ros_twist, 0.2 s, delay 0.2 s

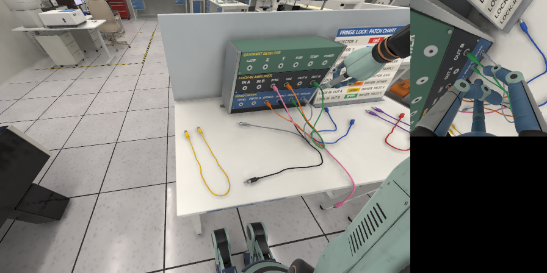R 513 -329 1022, 56 0 -83, -83 -3 -56, 27, tips 0 29 108, 15 9 147, -15 9 146. Base. Head -9 49. Camera 96 198 1276, 65 -10 -75, -15 -99 0

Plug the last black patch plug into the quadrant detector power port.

twist: {linear: {x: -0.158, y: 0.201, z: -0.075}, angular: {x: 0.01, y: 0.31, z: 1.21}}
gripper: {position: 0.027}
thumb: {thumb_x: 0.000, thumb_y: 0.000, thumb_z: 0.000}
index: {index_x: 0.000, index_y: 0.000, index_z: 0.000}
middle: {middle_x: 0.000, middle_y: 0.000, middle_z: 0.000}
cmd_vel: {linear: {x: 0.000, y: 0.000}, angular: {z: 0.00}}
head: {pan: 0.00, tilt: 0.00}
